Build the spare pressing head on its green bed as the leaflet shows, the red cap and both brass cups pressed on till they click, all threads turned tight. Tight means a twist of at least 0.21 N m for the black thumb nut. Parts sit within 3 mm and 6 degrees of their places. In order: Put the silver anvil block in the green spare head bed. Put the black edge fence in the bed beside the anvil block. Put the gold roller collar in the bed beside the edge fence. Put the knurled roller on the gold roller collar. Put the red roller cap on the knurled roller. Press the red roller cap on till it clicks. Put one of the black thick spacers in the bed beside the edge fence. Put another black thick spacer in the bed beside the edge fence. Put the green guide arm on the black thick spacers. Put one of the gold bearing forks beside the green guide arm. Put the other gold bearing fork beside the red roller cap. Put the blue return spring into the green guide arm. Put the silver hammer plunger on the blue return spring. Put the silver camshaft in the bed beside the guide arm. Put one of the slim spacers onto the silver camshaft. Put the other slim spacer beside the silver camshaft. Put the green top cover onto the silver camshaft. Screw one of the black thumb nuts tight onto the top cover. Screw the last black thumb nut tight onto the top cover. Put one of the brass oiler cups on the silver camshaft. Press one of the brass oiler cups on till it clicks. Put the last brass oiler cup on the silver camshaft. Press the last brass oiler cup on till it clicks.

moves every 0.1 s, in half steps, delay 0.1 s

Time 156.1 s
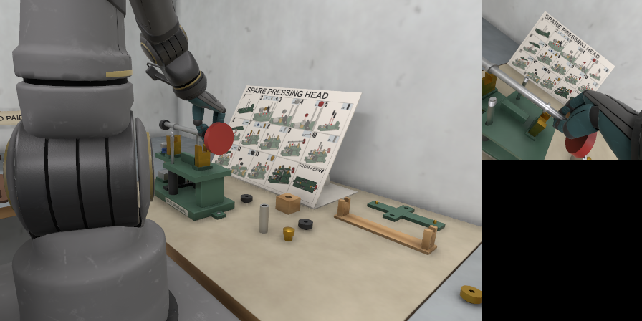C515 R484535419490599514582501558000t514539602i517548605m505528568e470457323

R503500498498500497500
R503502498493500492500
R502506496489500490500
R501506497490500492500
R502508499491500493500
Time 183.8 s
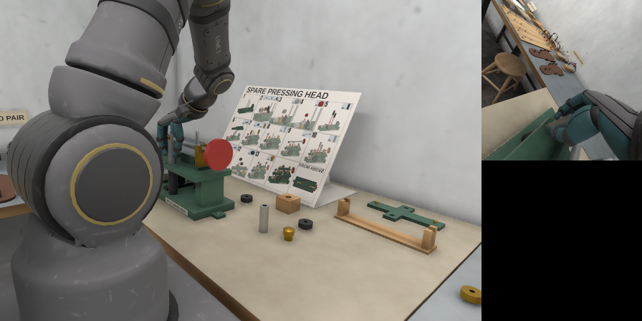C515 R462545432494599512418489557011t512528603i518552605m504551607e486465345

R502500499t500502500m500499500
Rt500499500i501501500m500501500
R503498501t500499500i501502500m500501500
R503492501t500498500i501503500m500502500
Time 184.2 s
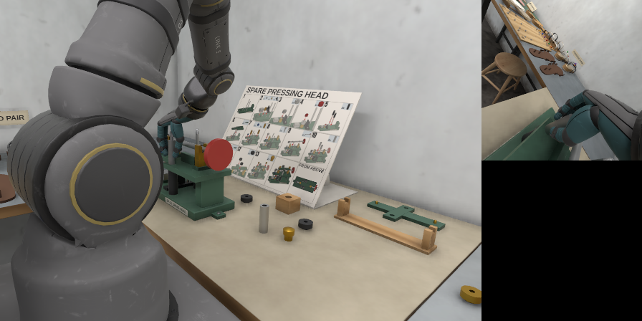C515 R462545432494599512418489557013t512527604i518552605m504552608e486465345

R502482499t500498500i500504500m500502500
R502464499t500494500i500506500m500506499
R502448499t500491500i499507500m500510498
R502434499t501494500m500508498
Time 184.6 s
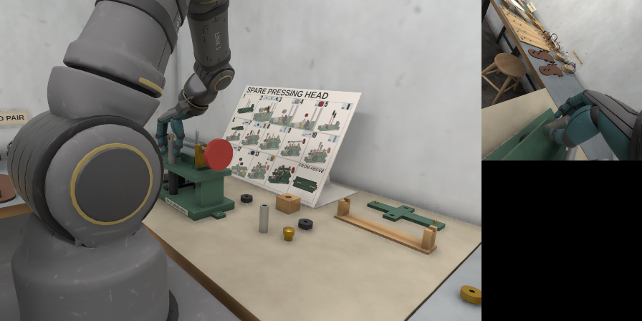C515 R462543432494599512418489557019t512524604i519556605m504555607e485464344

R503430498t501497501
R511438491
R526450482500502500500m499500500
R561466461497506499500
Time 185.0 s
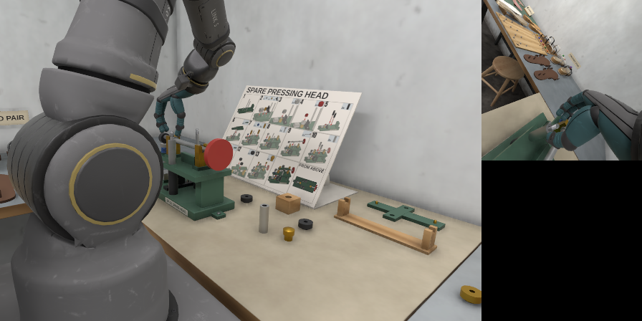C515 R462531431495599512418489557032t512518604i518561605m504562605e482462340

R592478440495510499500t500499500
R614488425493514497500
R621494418493514497500
R625502416492514498500
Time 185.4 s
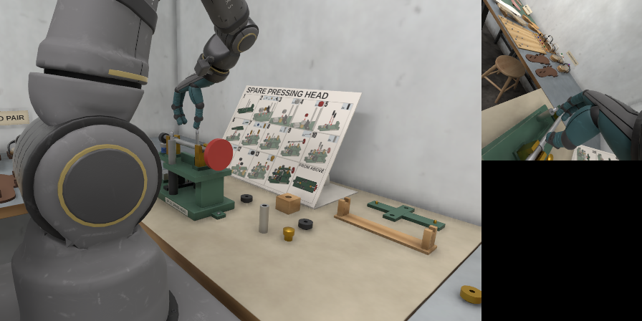C515 R476526422496599510421491561032t513517605i518561605m503562605e478459333

R625510416492514498500
R621528418492514498500
R616548424492514498500
R598580437492514498500
